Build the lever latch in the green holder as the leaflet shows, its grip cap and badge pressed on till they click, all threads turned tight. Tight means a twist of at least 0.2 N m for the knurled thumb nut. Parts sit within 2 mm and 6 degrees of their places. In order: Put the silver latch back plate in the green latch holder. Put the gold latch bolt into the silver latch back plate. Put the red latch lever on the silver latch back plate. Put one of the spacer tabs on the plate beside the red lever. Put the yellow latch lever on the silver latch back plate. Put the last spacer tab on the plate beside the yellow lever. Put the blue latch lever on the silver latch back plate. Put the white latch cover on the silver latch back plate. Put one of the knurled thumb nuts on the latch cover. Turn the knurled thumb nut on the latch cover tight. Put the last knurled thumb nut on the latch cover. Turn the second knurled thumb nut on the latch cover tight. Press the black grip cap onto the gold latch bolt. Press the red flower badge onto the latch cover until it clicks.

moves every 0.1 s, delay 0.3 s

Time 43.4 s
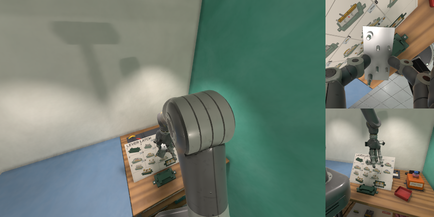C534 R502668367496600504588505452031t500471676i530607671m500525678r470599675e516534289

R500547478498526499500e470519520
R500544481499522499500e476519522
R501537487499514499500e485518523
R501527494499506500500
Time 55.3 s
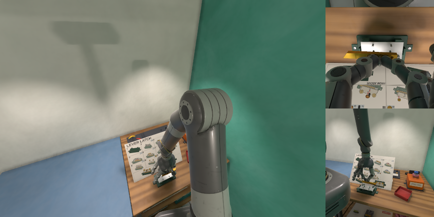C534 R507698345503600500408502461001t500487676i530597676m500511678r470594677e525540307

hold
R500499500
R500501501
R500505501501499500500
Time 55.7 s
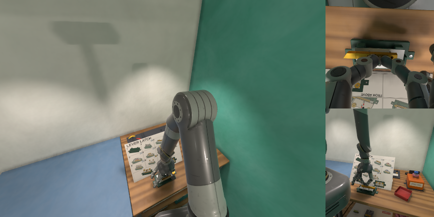C534 R506706343503600500409502460001t500487676i530597676m500511678r470594677e522544313

R500508501502499499500
R500510500502500499500
R499510500
R500506500
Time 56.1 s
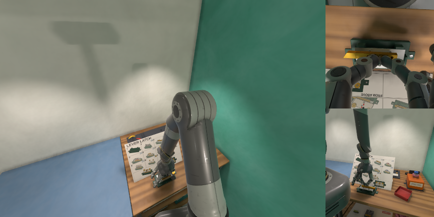C534 R506707344502600500409502459001t500487676i530597676m500511678r470594677e521545314

hold
hold
R500501500t500505498m500492497
Rt500501500m500499500
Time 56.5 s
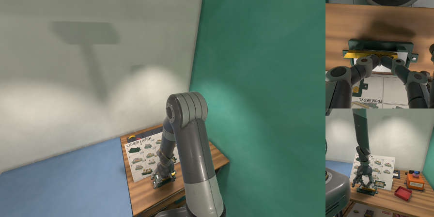C534 R506711344503600502409504459001t500487676i530597676m500511678r470594677e517547316

Rt500498500m500501500
Rt500497500m500503500
Rt500496500m500504500
Rt500494500i500508496m500506500r500509496
Rt500496500i500516491m500506500r500517491
Ri500520487m500505500r500517490
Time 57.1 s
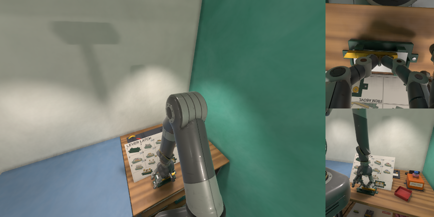C534 R506711344503600502409504459006t500484676i530597676m500513678r470594677e517547317

Ri500516489m500504500r500515490
Ri500510492r500513490
R500494500i500508493r500512491
R500484500i500506495r500508493
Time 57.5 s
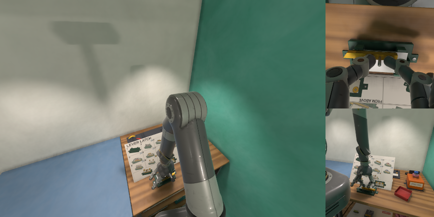C534 R506711344503600502409504459015t500480676i530612668m500518678r470608670e517547317

R499470501500503500500m500498500r500505496
R497458504500507500500
R493450509501515500500t500490499i500501499m500507500
R488447515501526500500t500482499m500516500
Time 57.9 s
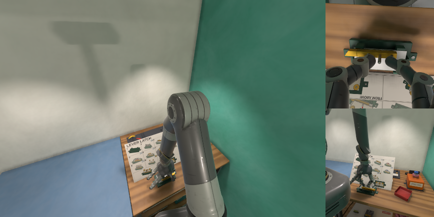C534 R506707344503600502409504459017t500480676i530622659m500521678r470622659e519545314

R485447519502533501500t500479500m500520500
R484448521502536501500
R485448521502536501500t500491500
R484447521502535501500
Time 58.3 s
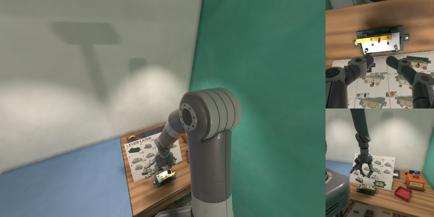C534 R503686348504600503402504482029t500473676i530624657m500525678r470625657e525535296

R483450522502535501500
R482455524502536501500
R479460528503536501500
R477466531503536501500
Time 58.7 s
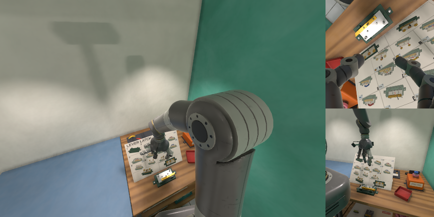C534 R496663357504600506407502536058t500458676i530625657m500540678r470625657e527531284

R475472534503535502500
R473478537503535502500
R470485540504535502500
R468491543504535502500
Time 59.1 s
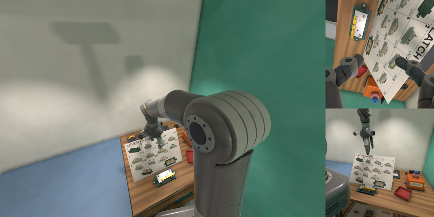C534 R487645369506600507440498580059t500458676i530625657m500540678r470625657e525532285

R467497544504534503500
R468503544505534503500
R469509542505534503500
R470515539505534504500
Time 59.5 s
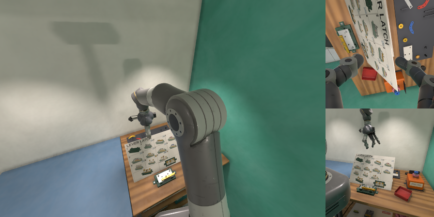C534 R474637386507599508491492599059t500458676i530625657m500540678r470625657e516538299

R473522536506534504500
R476527533506534504500
R478533530506534504500
R480540527506534505500
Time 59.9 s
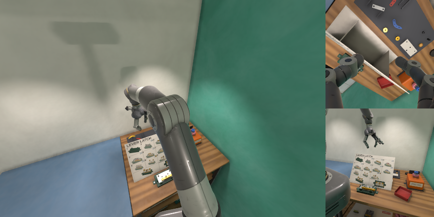C534 R459642407508599510549487586059t500458676i530625657m500540678r470625657e499554317

R482546524506534505500
R485550521506534505500
R486553520506534505500
R487554519506534505500
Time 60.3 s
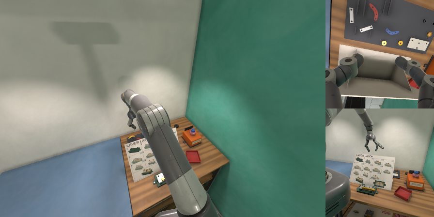C534 R450655418509599513583486553059t500458676i530625657m500540678r470625657e491565324

R487555519506534505500
R486555520506534506500
R488554518506531506500
R492552515505524504500
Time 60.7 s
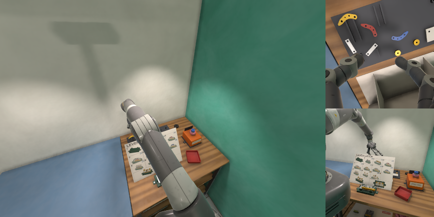C534 R444678427510598515599489501059t500458676i530625657m500540678r470625657e481584332

R495546512504515503500
R499538508502508502500
R500525505
R501511502501500501500
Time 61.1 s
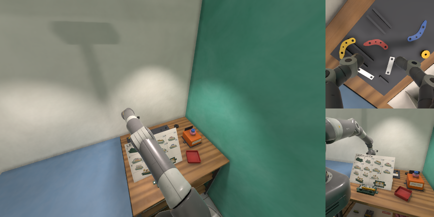C534 R438701434511598517590497456059t500458676i530625657m500540678r470625657e476609338

hold
hold
hold
R501508501
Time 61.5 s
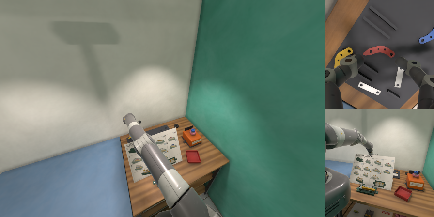C534 R438713436511598517586499449059t500458676i530625657m500540678r470625657e477621341

R502515501
R503517501
R502513501
R500507501
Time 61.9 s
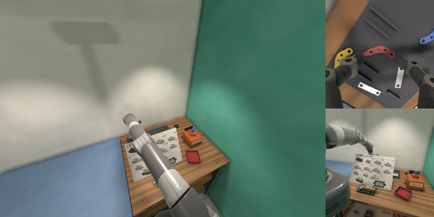C534 R438714437510598518586500449059t500458676i530625657m500540678r470625657e477621341

hold
hold
Rt500504500m500496500
Rt500512500m500488500
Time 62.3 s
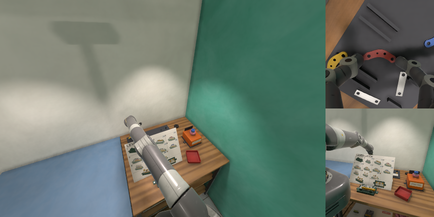C534 R439720437510598518586500449059t500458676i530625657m500540678r470625657e478625342

hold
Rt500503500m500498500
Rt500503499i500498502m500496499r500499501
Rt500506498i500494505m500490497r500495504
R501501499t500509497i500493506m500486496r500491508
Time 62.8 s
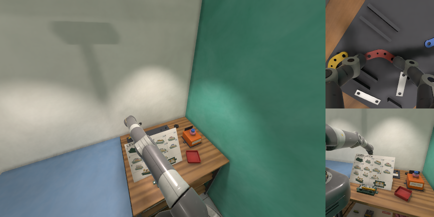C534 R439720437510598518586500449047t500464676i530625657m500534678r470625657e478625342

R501497499t500509498i500493506
R500491499i500492506r500492506
R499481498i500492506r500492506
R499474497i500492506r500492506
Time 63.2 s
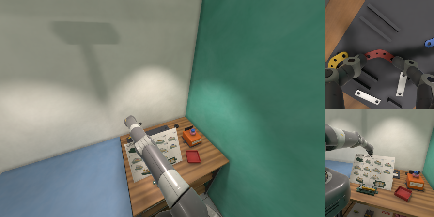C534 R439720437510598518586500449047t500464676i530620661m500534678r470620661e478625342

R499473497i500492505r500492505
R499477498r500496503
R499487499i500497502
Ri500496502r500498501
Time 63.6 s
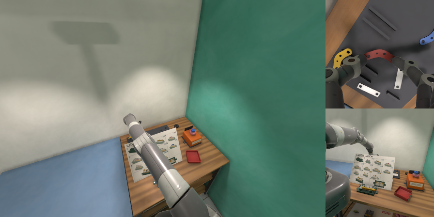C534 R438712436510598518586500449047t500464676i530612668m500534678r470611668e477618340

R500500499i500495502r500500499
Ri500497501
R500499500i500496502
Ri500494503
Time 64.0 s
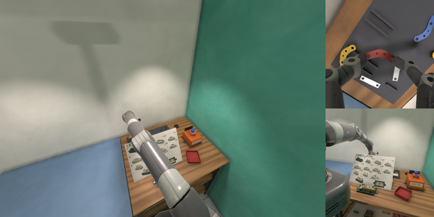C534 R438706436510598518586500449047t500464676i530606671m500534678r470607671e477613339

R501497500
R504484495500497500500
R508469489500494500500
R512453483499493500500
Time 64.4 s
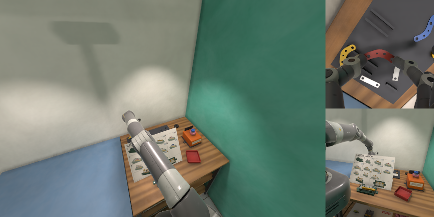C534 R438706436510598518586500449047t500464676i530599674m500534678r470602674e476613339

R515443480499491500500
R516438479499490500500
R516437479498490500500
R517438478498490500500
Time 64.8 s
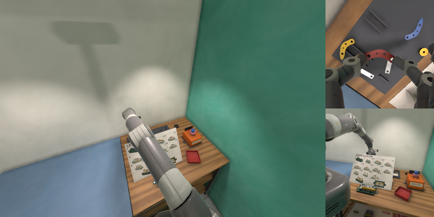C534 R441694431509598519590500456047t500464676i530596676m500534678r470602674e477595334

R519440476499489499500
R523444471499489499500
R527450465499489499500
R531462459499488500500
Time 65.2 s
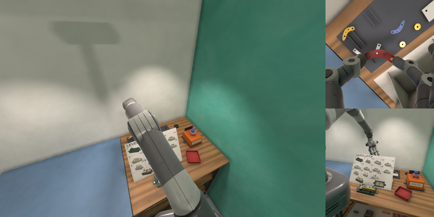C534 R448666422505598519596501471047t500464676i530596676m500534678r470602674e484569323

R535472454498488500500
R538483450499489499500
R540494448499489499500
R540505447499489499500
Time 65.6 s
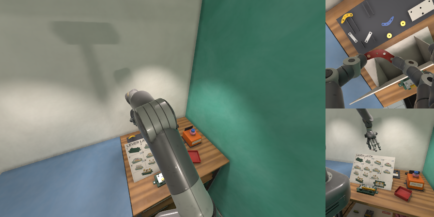C534 R460645407501598520599501489047t500464676i530596676m500534678r470602674e497548306

R539514448499489499500
R537525452499489499500
R533536457499488500500
R528547463500488500500
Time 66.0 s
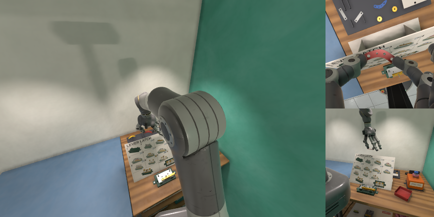C534 R477642384497598520600501507047t500464676i530596676m500534678r470602674e515534287

R524553469500489499500
R520557474500490499500
R517558477501490500500
R514548482501492500500
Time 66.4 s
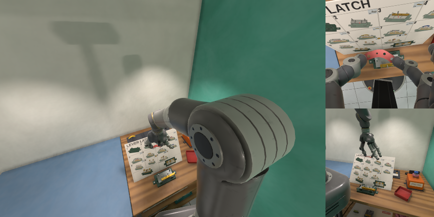C534 R491657365493598520597501525047t500464676i530596676m500534678r470602674e526530277

R512535487501495500500
R509529489501495500500
R508528489500495500500
R507529491500496500500
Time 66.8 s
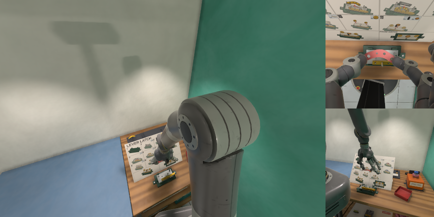C534 R499681354491598520592500540047t500464676i530596676m500534678r470602674e521533286

R507531492501497501500
R506530493501497501500
R504529495
R501525497500499500500
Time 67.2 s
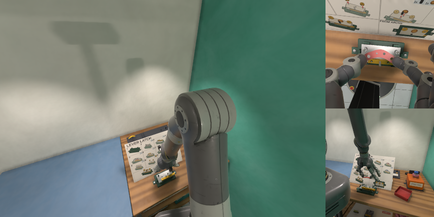C534 R503696349490598520588500547047t500464676i530596676m500534678r470602674e524538303

R499514499
hold
hold
hold
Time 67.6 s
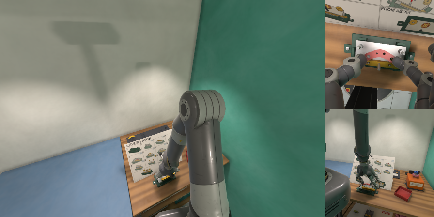C534 R505708347489597520587500549047t500464676i530596676m500534678r470602674e527545316

R500502501501500501500
R500504501502501501500
R501506500
R500506500
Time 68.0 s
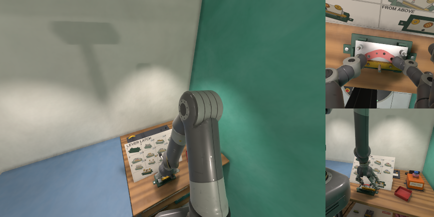C534 R504708347489597520587500549047t500464676i530596676m500534678r470602674e527545316

R500504500
hold
hold
R500501501499500500500
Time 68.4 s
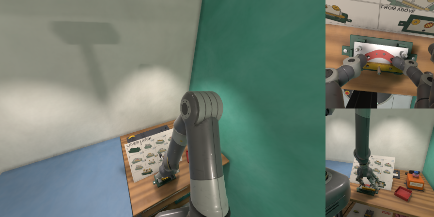C534 R504710348488597522588500548047t500464676i530596676m500534677r470602674e529547319

R500499501498500500500
hold
R500500500500501500500
hold
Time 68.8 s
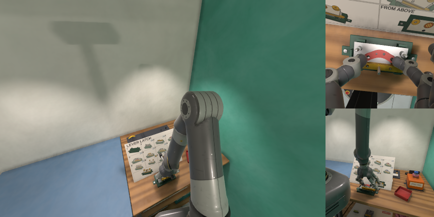C534 R504710348488597521588500548047t500464676i530596676m500534677r470602674e529546318

hold
R500502500
R500504500
R500504500
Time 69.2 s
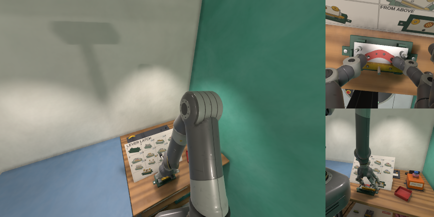C534 R504710348488597521588500548047t500464676i530596676m500534677r470602674e528546318

hold
hold
R500501501499500500500
R500499502498499500500
R500499501
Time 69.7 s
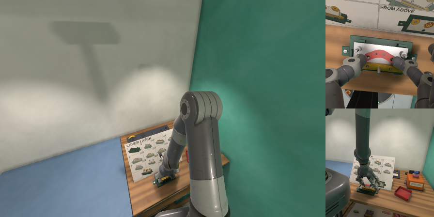C534 R504710348488597521588500548047t500464676i530596676m500534677r470602674e528547319

R501500500500501500500
R501500499
hold
R501500499
